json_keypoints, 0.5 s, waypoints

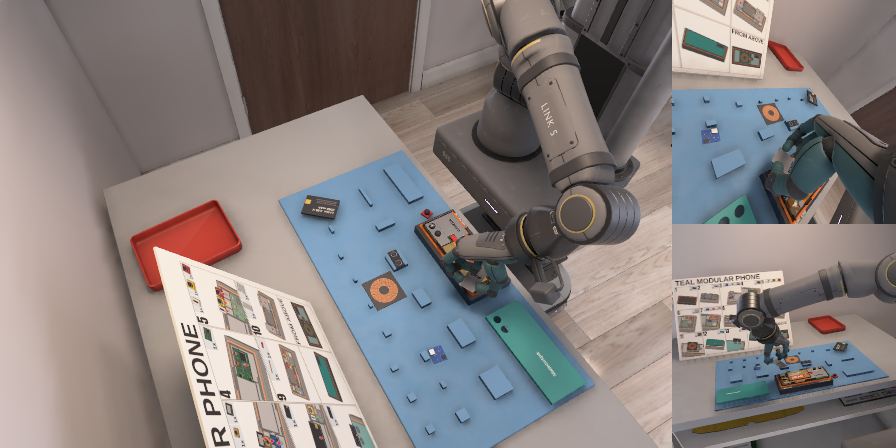R 394 292 883, 9 14 -99, 46 -89 -8, 10, tips 15 23 91, 15 54 92, 6 37 55. Base. Camera 684 509 1490, -23 -54 -81, -89 45 -4
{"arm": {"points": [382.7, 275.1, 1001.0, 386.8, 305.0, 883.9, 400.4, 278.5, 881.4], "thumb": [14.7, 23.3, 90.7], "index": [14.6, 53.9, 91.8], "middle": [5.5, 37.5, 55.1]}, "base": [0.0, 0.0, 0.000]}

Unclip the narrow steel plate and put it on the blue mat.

{"arm": {"points": [472.6, 288.5, 999.4, 473.4, 309.8, 880.9, 488.4, 296.6, 880.3], "thumb": [15.2, 27.1, 89.3], "index": [14.6, 50.5, 90.6], "middle": [5.5, 37.5, 55.0]}, "base": [0.1, -0.1, 0.000]}
